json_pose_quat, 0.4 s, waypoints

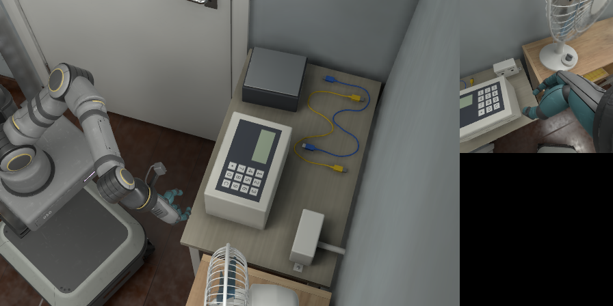R 507 178 282, -10 69 -71, 86 -29 -41, 19, tips 13 17 105, 13 60 105, 5 37 62. Base. Camera 974 -161 1742, -29 31 -90, 74 67 0
{"arm": {"position": [0.507, 0.178, 0.282], "rotation": [0.349, -0.790, -0.482, -0.149], "gripper": 0.019, "thumb": [0.013, 0.017, 0.105], "index": [0.013, 0.060, 0.105], "middle": [0.005, 0.037, 0.062]}, "base": [0.000, 0.000, 0.000]}

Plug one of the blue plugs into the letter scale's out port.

{"arm": {"position": [0.486, 0.223, 0.252], "rotation": [0.326, -0.629, -0.667, -0.232], "gripper": 0.014, "thumb": [0.013, 0.019, 0.105], "middle": [0.005, 0.036, 0.063]}}
